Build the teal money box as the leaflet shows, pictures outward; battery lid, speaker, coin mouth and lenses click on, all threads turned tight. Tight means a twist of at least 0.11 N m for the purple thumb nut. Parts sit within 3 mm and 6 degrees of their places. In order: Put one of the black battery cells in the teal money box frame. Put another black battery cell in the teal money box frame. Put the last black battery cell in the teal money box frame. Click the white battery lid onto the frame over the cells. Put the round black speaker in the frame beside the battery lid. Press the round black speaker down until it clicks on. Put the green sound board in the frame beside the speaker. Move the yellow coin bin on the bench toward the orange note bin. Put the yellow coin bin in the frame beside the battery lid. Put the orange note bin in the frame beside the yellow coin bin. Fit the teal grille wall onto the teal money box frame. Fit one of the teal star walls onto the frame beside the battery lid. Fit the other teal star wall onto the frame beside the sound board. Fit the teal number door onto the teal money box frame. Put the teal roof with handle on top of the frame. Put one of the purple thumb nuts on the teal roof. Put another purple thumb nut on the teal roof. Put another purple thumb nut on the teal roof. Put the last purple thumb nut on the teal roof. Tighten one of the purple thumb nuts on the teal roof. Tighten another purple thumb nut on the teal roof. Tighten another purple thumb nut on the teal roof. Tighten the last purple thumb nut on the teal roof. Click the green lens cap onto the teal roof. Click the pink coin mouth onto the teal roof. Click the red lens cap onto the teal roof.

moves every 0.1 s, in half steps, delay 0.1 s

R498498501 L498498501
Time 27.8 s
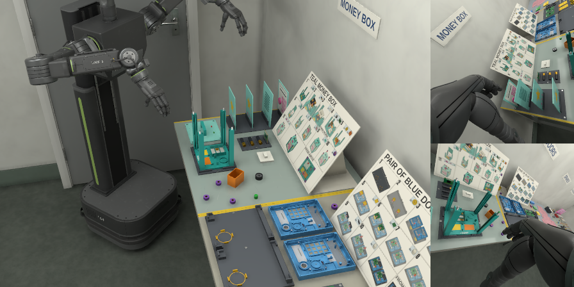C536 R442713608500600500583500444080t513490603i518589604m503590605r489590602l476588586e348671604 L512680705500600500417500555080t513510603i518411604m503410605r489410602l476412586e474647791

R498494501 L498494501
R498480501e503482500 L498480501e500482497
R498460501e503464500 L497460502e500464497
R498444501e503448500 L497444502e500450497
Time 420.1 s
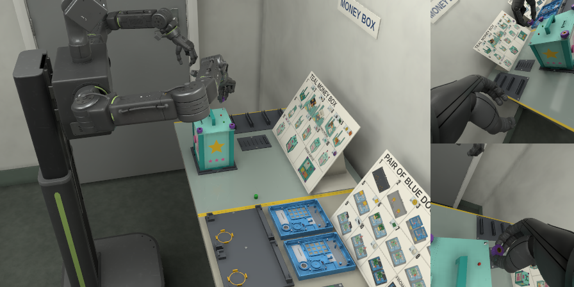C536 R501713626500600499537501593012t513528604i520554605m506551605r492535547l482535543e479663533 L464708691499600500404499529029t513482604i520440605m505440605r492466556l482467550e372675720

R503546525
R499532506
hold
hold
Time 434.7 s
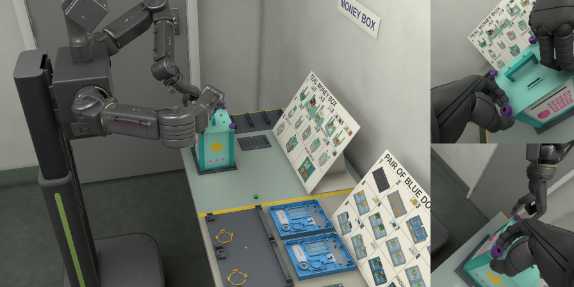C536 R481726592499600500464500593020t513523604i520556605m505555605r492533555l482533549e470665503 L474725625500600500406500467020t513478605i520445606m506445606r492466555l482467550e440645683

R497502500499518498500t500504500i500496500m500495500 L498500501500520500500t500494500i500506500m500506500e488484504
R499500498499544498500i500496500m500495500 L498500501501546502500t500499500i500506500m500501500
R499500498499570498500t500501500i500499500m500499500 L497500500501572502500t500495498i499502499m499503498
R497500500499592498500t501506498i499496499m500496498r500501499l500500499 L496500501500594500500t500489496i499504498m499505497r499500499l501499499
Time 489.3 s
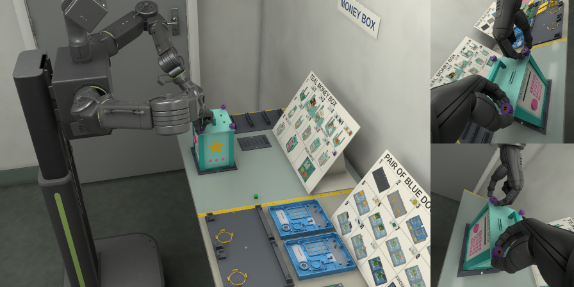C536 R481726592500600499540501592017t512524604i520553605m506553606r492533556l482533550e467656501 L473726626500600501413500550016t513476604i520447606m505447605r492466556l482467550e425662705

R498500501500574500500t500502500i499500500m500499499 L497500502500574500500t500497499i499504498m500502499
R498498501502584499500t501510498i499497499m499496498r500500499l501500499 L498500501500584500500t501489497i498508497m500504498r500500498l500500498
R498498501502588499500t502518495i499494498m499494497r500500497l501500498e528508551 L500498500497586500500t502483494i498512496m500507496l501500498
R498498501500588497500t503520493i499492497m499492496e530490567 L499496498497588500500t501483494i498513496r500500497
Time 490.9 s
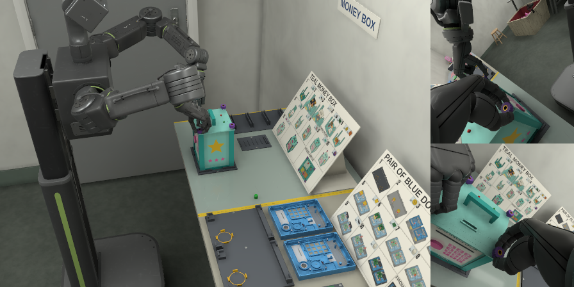C536 R481727592500600500600500508013t510525604i519551604m505551605r492534548l482535544e473646526 L474726626500600500503500600013t514474604i520447606m505450605r492466548l482466544e429668704

R497498500t500499500i500501500m500501500l500499501 L496494501500490500500t501500500i500499500m500499500
Rt500499500i499502500m501502500 L493484500500476500500t501501500i500498500m500498500
Rt500499500i500503500m500502500 L493476500502456499500t500502500i500498500m500498500
Rt500498500i500503500m500503500 L493480500502430499500t500503500i500498500m500498500
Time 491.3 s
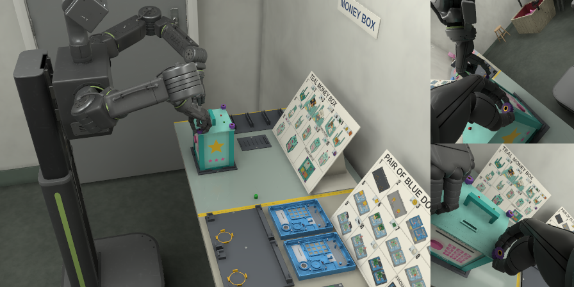C536 R481727592500600500600500508017t509523605i519553605m506553605r492533549l482534544e473645527 L473725626500600500491500600017t515476604i520445606m505447605r492467549l482467544e427666705

Rt504502500i501498501m500499500r500501506l501499506 L496488501502408499500t499505500i500495500m500494499r500500501l500500501
Rm500499500 L497494500500394500500t498504500m500493500r500500502l500500503
Rt503502500m500499500 L498498497499394498500r499499504
Ri500494500 L499508496496412498500m500498500r499500504l500499503
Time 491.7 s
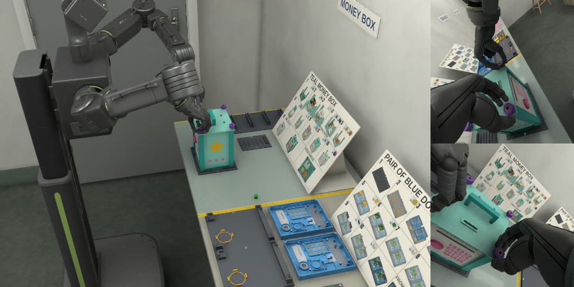C536 R481726592500600499600500508016t512524605i520552606m505553606r492534555l482533550e473645527 L473724627499600502440498580027t514480604i520441606m505440605r492467551l482468546e423658706

Rt501503499i500498499m500498499 L500516497496434498500t499496500i500506499m500504500r500500504l500500504
Rt501510497i499495498m500495498r500500499l500500499 L502514499496458498500r500500503
Rt502517495i498492497m499492497r500500497l500500498 L500510500499478498500i500506500
Rt502517495i498492497 L500504500500494500500t499496500i500501500m500504500
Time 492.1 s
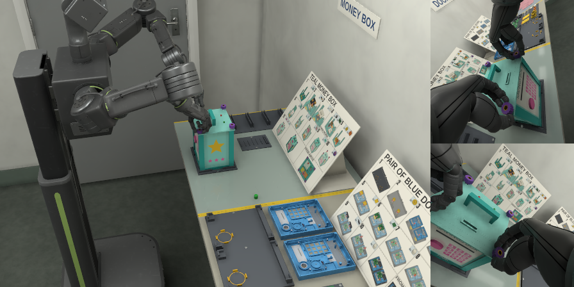C536 R481727592500600499600500508014t512525604i520551605m505552605r492534554l482533549e473645527 L473726626500600500419500559019t513477604i520445605m505444605r492466555l482468550e424659706

Rt502514496i499493498m500494498l501500498 L497502500500512500500i500499500m500504500e499490498
Rr500500498l501500498 L497500500501536502500t500497500m500504500
Rr500500498 L499498498500558500500t500497500m500502500
Rr500500498l500500498 L499498498500570500500t500496500m500499500
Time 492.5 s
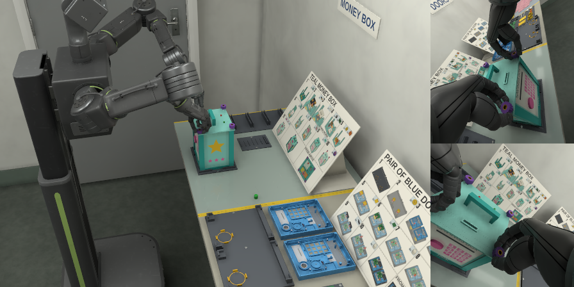C536 R481727592500600499600500508013t512525604i521550606m506552605r492534551l483533547e473645527 L473726626499600501429499571016t513474604i520444605m505446605r492466556l482468550e424657705

L500498497499574498500t500499500i499501500m500501500
Rr500500498l500500498 L500498497499576498500t500493498i499505499m500505498r500500499l501499499
L500498497499576498500t501486495i499509498m500509497r500500497l501500498
L498498497499576498500t501482493i499510497m500509496
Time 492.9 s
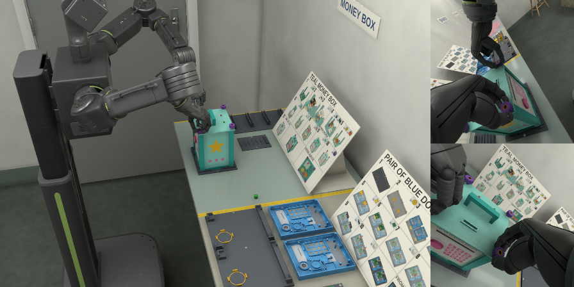C536 R481727592500600499600500508013t512525604i521550606m506552605r492534549l483533545e473645527 L474726626500600501465499594013t514473604i520445605m505448605r492466555l482467549e425660705

Rr499501498l500501499 L498498497497572500500l501500498
L495498496497558500500t499484494m500506497r500500498l501500498
Rt502515495i498493497m499494497l500501499 L495496496498540501500t497483494i499510497m500507498r500500498
Rt502518494i498492497m499493497r500501499l500501499 L493496497500522500500r500500498l500500498
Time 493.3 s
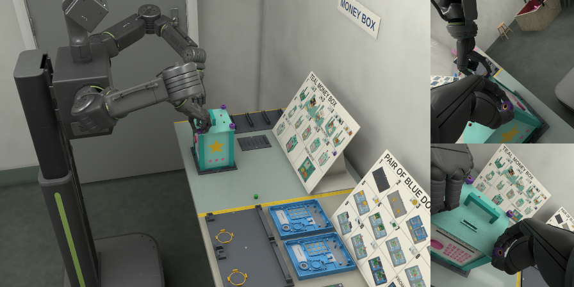C536 R481727592500600499600500508013t512525604i521550605m506551605r491534548l482534544e473645527 L474726626500600500499500600012t517472604i520445605m505450604r492466552l483467547e428666704

Lt495482493r500500498l500500498
Rt502514496i499494498m500495498r500501499l500501499 Lr500500498
Rt503516495i498493497r500501499
Rt503514496i498494498 Lt494482493r500499498l500499498
Rt502513496 Lt495484494i498509498m500506497r500500499l500500499
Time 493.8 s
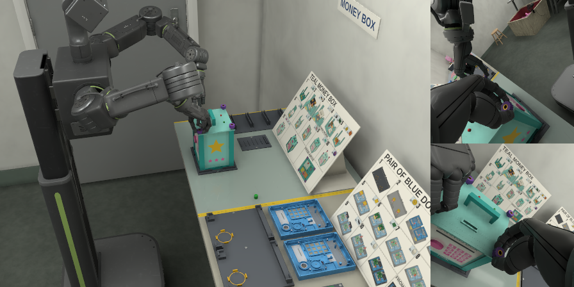C536 R481727592500600499600500508013t512525604i520550605m505551605r492536547l482535543e473645527 L474726626500600500503500600012t516472604i520445605m504450605r492466549l482467544e429667704

R499498498500498500500t501506498i500497499m500498499e497492502 L493498497t497493498i499504499m500503499
R497498500500496500500t499500500i501500500m500501500e495486503 Lt500501500i500499500m500499500r500501501l500500501
R497490500500484500500t500499500i501501500e489480491 L492498499r500500501l500500501
R497480500500468500500t500499500i500502500m500502500e484480467 Lt500501500i501498500m500498500
R499478498500438500500t500498500i500502500m500502500e477486436 L494500499t500501500i500497500m500498500
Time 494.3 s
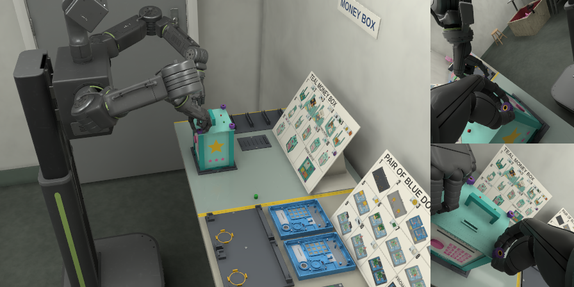C536 R481726592500600499599500513016t512523605i521551605m505553605r492536547l482535543e471642525 L473726626500600500503500600015t517474605i520444605m504448605r492467550l482467545e429667704

R499484498501404502500t500497500i500504500m500504500e475516398 Lt496500500i500501500m501500500r500500504l500500503
R498492497501378502500t501496500i500507500m500506500r500499501l500499503e476552375 Li499505500r500500506l500500505
R498496497501364502500t501497500r500498505e477566380 Lm501501500
R500504497504380499500r500499504l501498505e483564409 Li500505500
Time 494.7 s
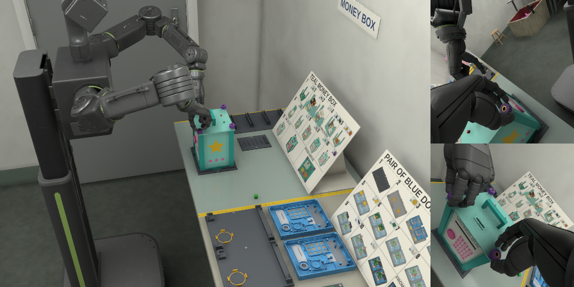C536 R480724592498600498578503562024t512520605i520556605m505557605r492535547l482535544e467647508 L473726626500600500503500600016t514475605i520446605m505446606r492467554l482467548e429667704

R500514500506408498500t500503500i499499500m500499500r500499508l501498505e492552447 Li500505500
R501516502506442498500t500507500i500495500m500496500
R500512503503468498500t500506500i500495500r500500504 Lt499492498i499503499m500504498r500499499
R498506501502490499500t500505500i500495500m500495500 Lt500485495i499505497m500508496r500500498l500500498
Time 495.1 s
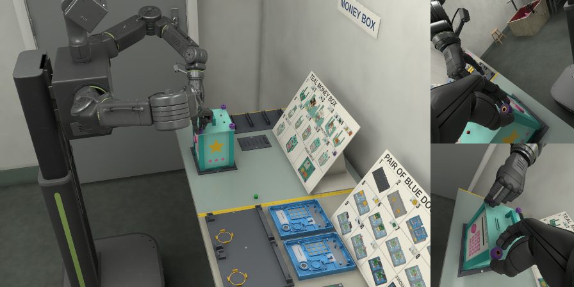C536 R480726592500600499538501593021t512523605i520556605m505557605r492534555l482532549e466653502 L473726626500600500503500600015t514475605i520449606m505446606r492467556l482467550e429667704

R497504500500506500500t501500500i500495500m500495500 Lt501479492i498509496m500511495r500500497l501500498
R497502500498530501500t500500499i500495500
R497502500498554501500m500495500 Lt501482493r500500498l501500498
R498500501500574500500t500506499i499498499m500498499 Lr500500498
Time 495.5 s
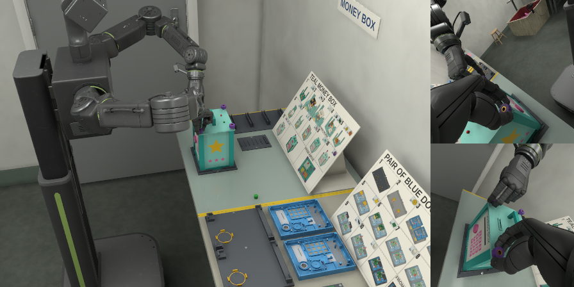C536 R480726592499600499543501590016t512523604i521551606m505552605r492534555l482532550e467655502 L473726626500600500503500600012t514473604i520449605m505447605r492467553l483467548e429667704

R498498501502584499500t502514497i498495498m500495498r500500498l500501499 Lr500500498l500500498
R499498498500588497500t503521494i498492497m499492496l500500498e528508547
R500498500500588497500m499490495r500500497l501500498 Lt500483494r500500498l500500498
R500498500500588497500t503515495i499493497m499492496l501500498e527476581
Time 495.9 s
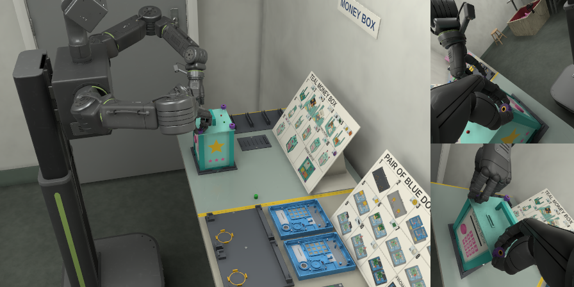C536 R480727592499600499579501561013t512526604i520551605m505553605r492534554l482533548e471657508 L473726626500600500503500600012t514473604i520449605m505447605r492467551l482467546e429667704

R498498501500588497500t503512496i499494498m500493497r500500498l501500498e521450600
R498498501499574498500m500493497r500500498l500500498e510434598 Lr499499498l500499498
R497498500499556498500t505513496r500500498l500500498e502442579
R499498498500534500500t507514496m499492497r500500498l500500498e496456549
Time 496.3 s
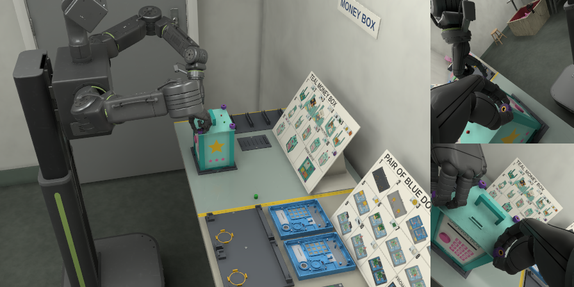C536 R481727592500600500598501519013t509526604i521550605m505553605r492534551l483533546e474648523 L473726626500600500503500600012t514473604i520449605m505447605r492466549l482466544e429667704

Rt508516495i498494498m499491496r500500498
Rt508518494i498493497m499490495r500500498l500501498
Lr500499499l500499499
Rt508518494i498492497m500490496r499501498
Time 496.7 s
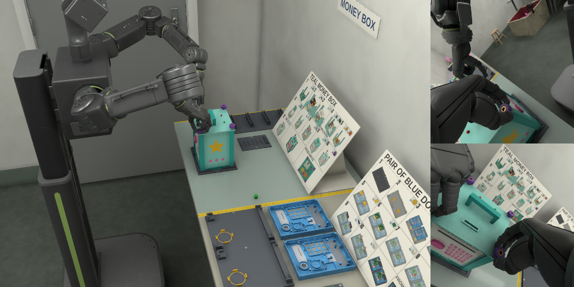C536 R481727592499600500600501508012t509526604i520550605m505552605r492534549l482534544e473645526 L473726626500600500503500600012t514473604i520450605m505447605r491466548l482466543e429667704

Rl500501499
Rt506512497i499495499m500494498 Lt500488496i499505498m500507497
R498498497499498498500t501503499i500499499m500498499r501499501l500500501 Lt500497499i500501499m500502499
R498496497499492498500t500499500i500501500m499501500r501499501l500499501e495488496 Lt500501500i500499500m500499500l500501500
R498486497500476500500t500499500i500502500m499501500e487482478 Lt500502500i500499500m500499500
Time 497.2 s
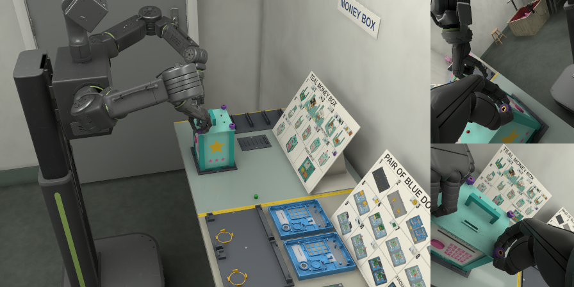C536 R481726592500600499600500510014t509525604i521551605m505553605r492534548l482534544e473645526 L473726626500600500503500600014t514474604i520448605m505446605r492465547l482465542e429667704

R498478497500454500500t500498500i500502500m499502500e478482452 Lt500502500i500498500m500498500
R499478498501420502500t500498500i500502500m500503500e472492417 Lt500502500i500498500m500498500
R498488497501390502500t501495500i500506500m500505500r500500501l500500501e471524389 Lt499497500i500499500m500501499r500501508l501501508
R498494497501370502500t502496500i499506500m501504500r500500502l501499502e472548383 Lm500501499
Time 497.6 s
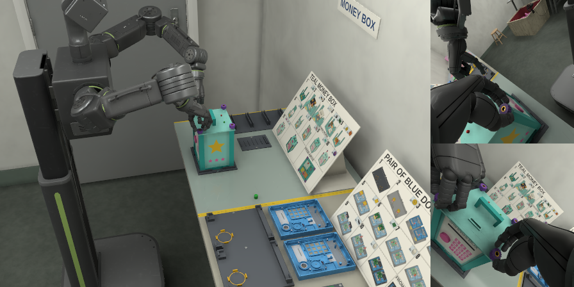C536 R480724592499600499589502547020t509522604i521554605m504556605r492534549l482533544e469643515 L473726626500600500503500600018t514475604i520446605m505444605r492465548l482466544e429667704

R498502497502370499500t503497500i499505500m501503500r499501504l501499504e477556401 Lt499496500i500499500m500501500r500501507
R500510500504394499500i499503500r499500503e487554433 Lt499499500i499500500m500501500l500500502
R501514502506426498500t502506500i500497500m500496500r499500505l500500504e496542463 Lt500492498i499504499m500504499r500500499l500500499
R500514503504456499500t501505500e503532483 Lt500491497r500500497l500500498
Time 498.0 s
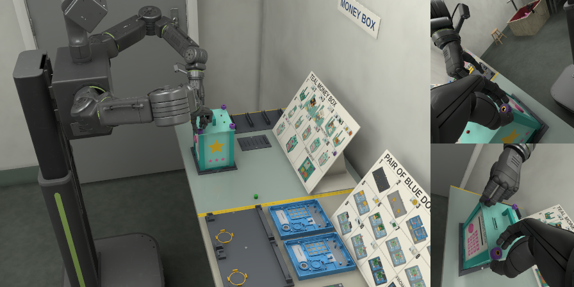C536 R480725592499600499543501590026t512520604i520558605m505558605r492534553l482532548e466652502 L473726626500600500503500600016t513474605i519446605m505445605r492466555l482467550e429667704

R498510501m500495500e504526492 Lt500492497l501500498
R497504500502496499500t500504500i500496500m500495500e503520493 Lt500491497i500504499m500505498r500500498l501500498
R497502500500516500500t500499500i500496500m500495500e505520497 Lt500489497i500505499m500506498r500500498l501500498
R497502500500542500500m500495500 Lt500488497m500507498r500500498
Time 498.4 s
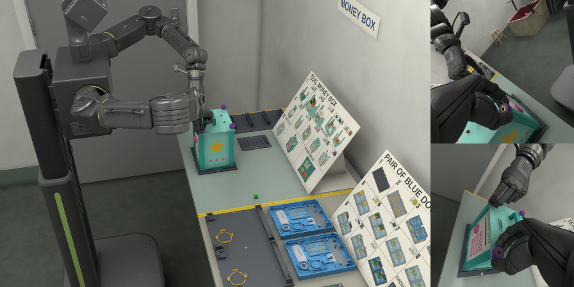C536 R480726592500600500537500593016t512524604i520553605m505553606r491534555l482533550e467655501 L473726626500600500503500600013t514473604i520448605m505446605r492466552l483467547e429667704

R497500500500566500500i500496500m500500499 Lt500487496r500500498l500500498
R497500500500580500500i500498500m500501499 Lt500486495i499505498m499507497r500500498l500500498
R499498498500586497500t501507498i499498499m500496498 Lm499508497r500500498
R500498500500588497500t502514496i499495498m500491497r500500498l500501498e530498557 Li499506498r500499498l500500498
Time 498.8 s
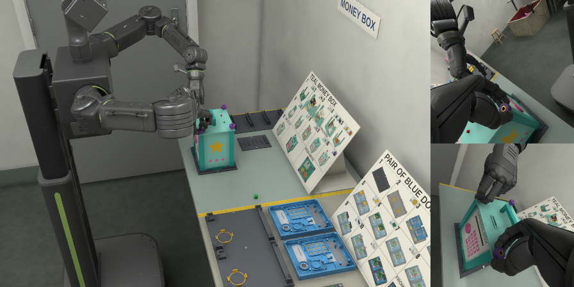C536 R480727592499600499571501570016t512523604i520551605m505554605r491534555l482533550e469659504 L473726626500600500503500600012t514472604i520448605m505445605r492467549l482467545e429667704

R500498500500588497500t502520494i498492497m499488496l501500498e529478577
R498498501502588499500t502514496i499494498m499490497r500500497e524450593 Lt500486495l500499499
R499498498499582498500t502511497i499496499m499491497l501500498e515434602 Lr500499499l500499499
R500498497499566498500t503511497i499497499m500490496r500500498e504432590 Lm500509496
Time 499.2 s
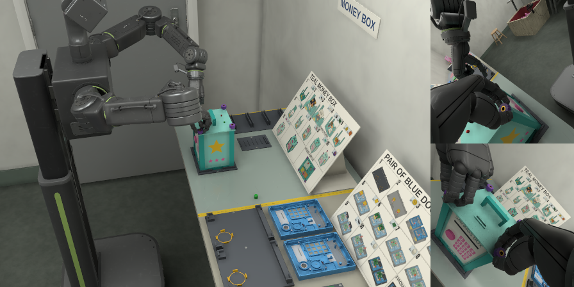C536 R480727593499600500596501528012t510526604i520549604m505554606r491534553l483533548e474653517 L473726626500600500503500600012t514472604i520449605m505445605r492465548l482466544e429667704

R499498496499546498500t505513496m500488495r500500498l500500498e498448567 Lt500485495i498507498l500499499
Rt506515495i499496498r500500498l500500498 Lt500484494m500511496r499499499
R499498496500512500500t507517494m499487494r500500498
Ri498494498r500500498l500501498 Li499508497
